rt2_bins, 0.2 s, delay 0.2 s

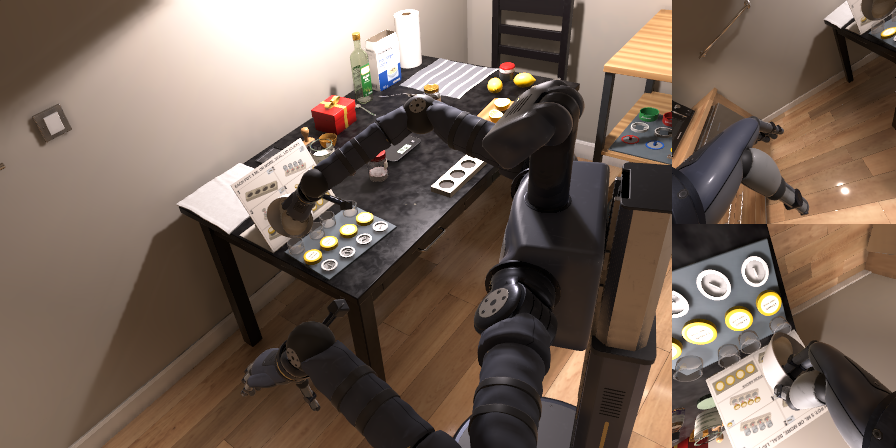R 720 -267 914, 40 -84 -37, 43 53 -73, 0, tips 15 40 124, 21 55 124, 5 51 125, -13 51 122, -28 56 109. L 431 399 1028, 0 0 -100, -99 17 0, 96, tips 15 12 123, 21 -106 124, 4 -106 125, -13 -107 122, -28 -104 102. Base. Camera -2 895 1875, 38 -69 -61, -92 -37 -15

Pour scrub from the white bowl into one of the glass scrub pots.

0 128 128 128 127 128 128 254 128 128 128 128 128 128 128 128 128 128 128 128 128 128 128 128 128 128 128 128 128 0 128 128 128 128 128 128 128 128 128 128 128 128 128 128 128 128 128 128
